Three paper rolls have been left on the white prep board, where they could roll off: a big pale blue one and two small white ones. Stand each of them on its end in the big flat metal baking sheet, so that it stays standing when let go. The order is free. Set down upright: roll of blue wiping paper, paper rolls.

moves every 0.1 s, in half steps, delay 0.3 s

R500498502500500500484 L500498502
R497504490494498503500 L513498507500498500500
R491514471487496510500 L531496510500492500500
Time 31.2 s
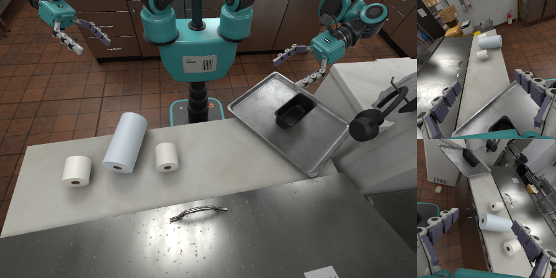C560 R413604395574552458475463410116e435513469 L562603371419550469472514595116e559520461

R485524457478494517500 L556496518500486500500
R483526454470492524500 L577496523500480500500
R485524455467490528500 L594498533500478500500
R485522457465488530500 L609498542500474500500
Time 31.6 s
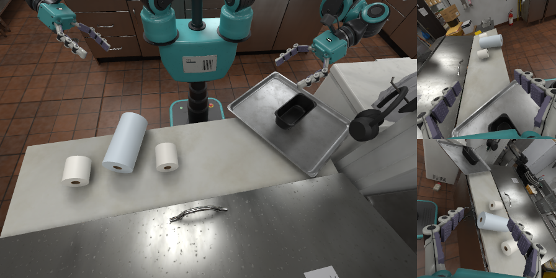C560 R412605392574552457477459412100e433514468 L565603371420550467470514594116e560520462

R487522457465488532500 L619498551500470500500
R485524457466488534500 L621498557500468500500
R483524456468488534500 L620498563500468500500
R483524456468486534500 L617498569500468498500
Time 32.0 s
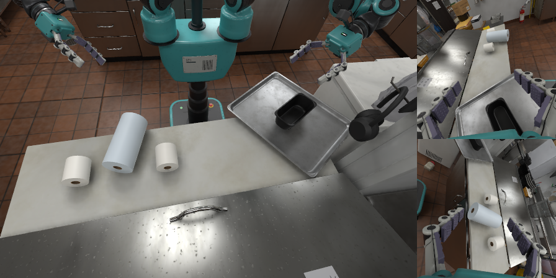C560 R409611383567555450493438422100e429515464 L584603378426550455455514588116e565520466

R483524456470486536500 L613498576500468498500
R483524458470486536500 L610496580500468498500
R483524458472486537500 L606496584500468500500
R483524456472486537500 L601498589500468500500
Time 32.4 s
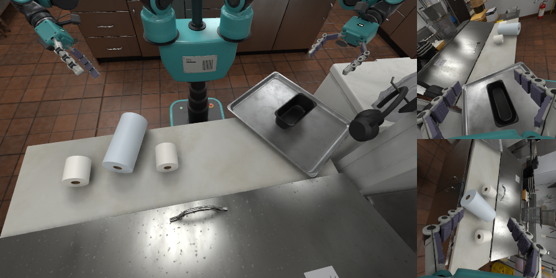C560 R406615374560558445513425436100e427516461 L605603389436550441439514578116e569520472

R483524456474486537500 L591498588500470500500
R485524455474484539500 L580498583502474500500
R483524456476484539500 L565496573502478500500
R483524456476482539500 L551496561502482500500
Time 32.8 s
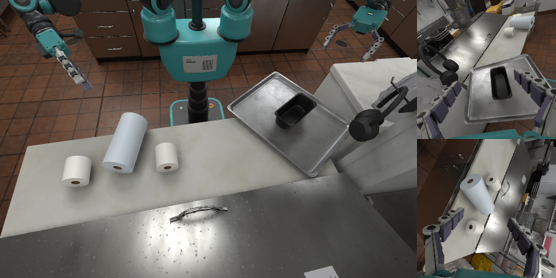C560 R404619368553560441533421449100e426517458 L621603401447549431427514567116e571520477

R483526456478484539500 L533498543500488500500
R481526456480482540500 L517498524
R483524456480482540500
R483524454483482542500
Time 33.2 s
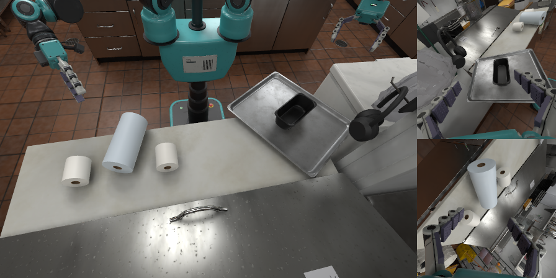C560 R401625359544563436558426467100e424519453 L633603414457550425418513556116e574520482

R483524454483482542500
R483524456485482542500
R483524456487480542500
R483526456487480542500
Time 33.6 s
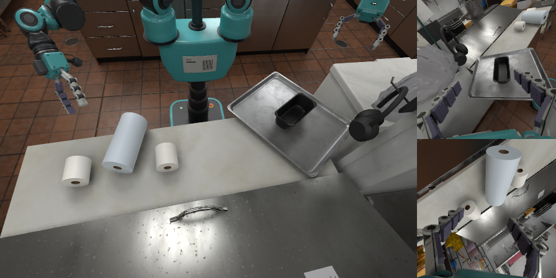C560 R398629351537566434576438480100e423520450 L633603415457550424418513555116e574520483

R485528455489478542500
R485528455489478542500
R487528455491478541500
R489528455493478541500
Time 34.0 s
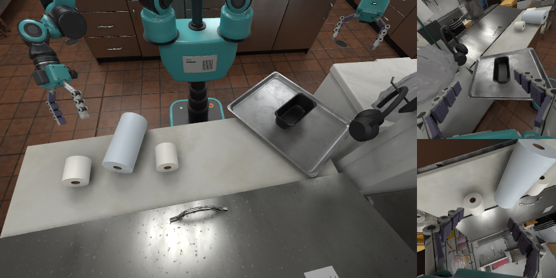C560 R395634343528569433591458495100e422523444 L633603415457550424418513555116e574520483

R491530457495478541500
R493532460496480539500
R498532462495484531500
R500534464498490520500
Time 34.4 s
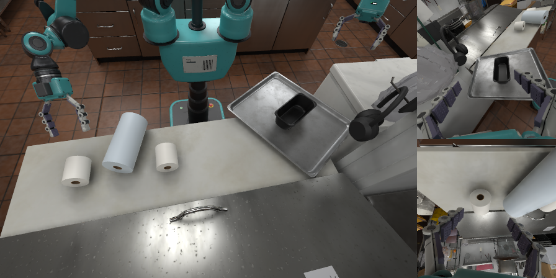C560 R393639335520571432598481509100e421526439 L633603415457550424418513555116e574520483

R501526472499494510500
R500514484
hold
R500498502
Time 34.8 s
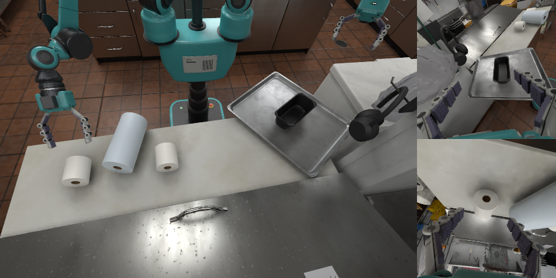C560 R393646327513573433598499519100e420531431 L633603415457550424418513555116e574520483

hold
hold
hold
R498496502
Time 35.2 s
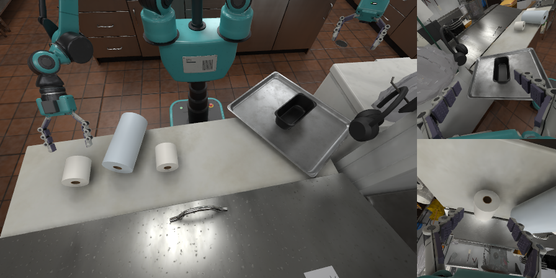C560 R393647327513573433598500519100e420532430 L633603415457550424418513555116e574520483

R498494504 L498494502
hold
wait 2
R498502498
R501524478
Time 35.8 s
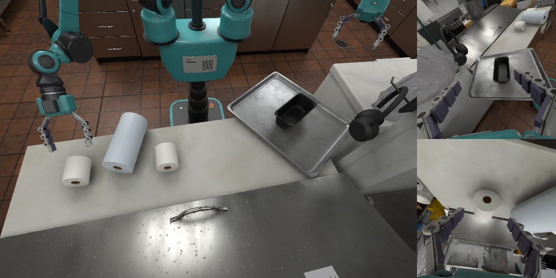C560 R393647327513573433598500519100e420531430 L633603415457550424418513555116e574520483

R503550455
R507566437
R509570435
R510560445 L498496502
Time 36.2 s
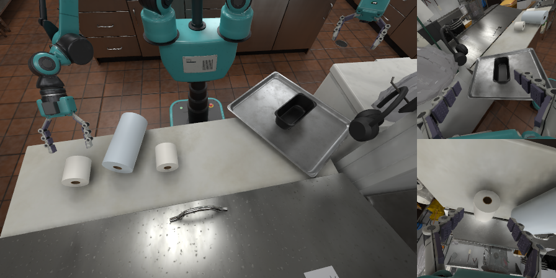C560 R393649325513573433598500519100e419532429 L633603415457550424418513555116e574520483

R509546457
R507532471
R504520481
R501510490
